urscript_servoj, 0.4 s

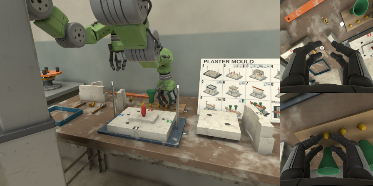R joints -32 9 32 42 151 86 83, 524 66 40, 20 6 -98, -27 96 0, 18, tips 18 -17 147, 18 17 147, -18 18 146, -18 -18 146. L joints 23 -42 85 68 58 -145 125, 383 324 226, 0 0 -100, 0 -100 0, 24, tips 18 20 146, 18 -20 147, -18 -20 147, -18 20 147. Torso joints 838. Base. Camera -123 -538 371, 58 76 -29, 79 -61 -4
servoj([-0.5656, 0.1581, 0.5636, 0.7397, 2.6434, 1.4937, 1.4419]) # right
rq_move(218) # right
set_thumb([0.018, -0.017, 0.147]) # right
set_index([0.018, 0.017, 0.147]) # right
set_middle([-0.018, 0.018, 0.146]) # right
set_ring([-0.018, -0.018, 0.146]) # right
servoj([0.3931, -0.7349, 1.4920, 1.1844, 1.0038, -2.5258, 2.1815]) # left
rq_move(206) # left
set_thumb([0.018, 0.020, 0.146]) # left
set_index([0.018, -0.020, 0.147]) # left
set_middle([-0.018, -0.020, 0.147]) # left
set_ring([-0.018, 0.020, 0.147]) # left
set_torso([0.838])
set_base([0.000, 0.000, 0.0000])

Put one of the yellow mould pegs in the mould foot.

servoj([-0.5652, 0.1648, 0.5504, 0.7335, 2.6506, 1.4757, 1.4490]) # right
rq_move(242) # right
set_thumb([0.018, -0.011, 0.147]) # right
set_index([0.018, 0.012, 0.147]) # right
set_middle([-0.018, 0.010, 0.146]) # right
set_ring([-0.018, -0.012, 0.147]) # right
rq_move(204) # left
set_thumb([0.018, 0.021, 0.146]) # left
set_index([0.018, -0.021, 0.146]) # left
set_middle([-0.018, -0.021, 0.146]) # left
set_ring([-0.018, 0.021, 0.146]) # left
